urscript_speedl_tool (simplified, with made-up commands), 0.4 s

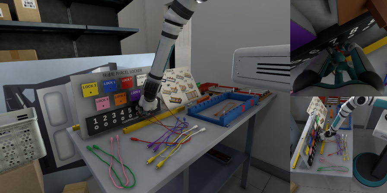R -16 326 846, -17 74 65, 66 57 -49, 23, tips 0 15 124, 12 0 146, -14 -20 77, 12 -15 99, -11 2 145. Base. Camera 386, -2 27 96, 100 7 0

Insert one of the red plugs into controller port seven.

speedl(in_tool([0.003, 0.010, -0.008, 0.00, 0.00, 0.00]), a=5)
rq_move(205)
set_thumb([0.000, 0.000, 0.000])
set_index([0.000, 0.000, 0.000])
set_middle([0.000, 0.000, 0.000])
set_ring([0.000, 0.000, 0.000])
set_little([0.000, 0.000, 0.000])
set_base([0.000, 0.000, 0.000])
